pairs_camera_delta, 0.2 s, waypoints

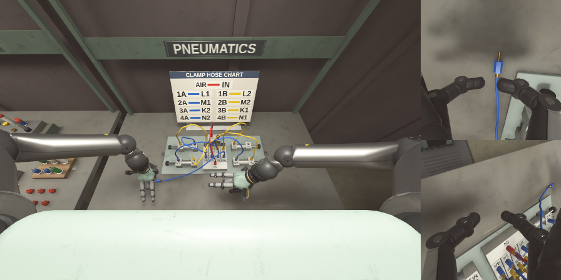R 81 231 660, -54 54 65, -83 -47 -29, 30, tips 0 -25 145, 23 101 131, 0 23 146, -23 102 129. L -303 217 756, -1 60 80, -1 -80 59, 15, tips 0 17 129, 23 -103 129, 0 -16 130, -23 -102 129. Base. Head 0 57. Camera 817, 0 -54 -84

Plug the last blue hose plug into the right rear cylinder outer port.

R: position x=-12 y=+4 z=-15 rotation rx=-10.9 ry=+6.3 rz=+10.8 grip=-1 thumb thumb_x=+0 thumb_y=+0 thumb_z=+0 index index_x=+0 index_y=+3 index_z=-3 middle middle_x=+0 middle_y=+0 middle_z=+0 ring ring_x=+0 ring_y=+0 ring_z=+0 | L: position x=+0 y=+0 z=+0 grip=-1 thumb thumb_x=+0 thumb_y=+0 thumb_z=+0 index index_x=+0 index_y=+0 index_z=+0 middle middle_x=+0 middle_y=+0 middle_z=+0 ring ring_x=+0 ring_y=+0 ring_z=+0 | base forward=+0 left=+0 turn_left=+0.0
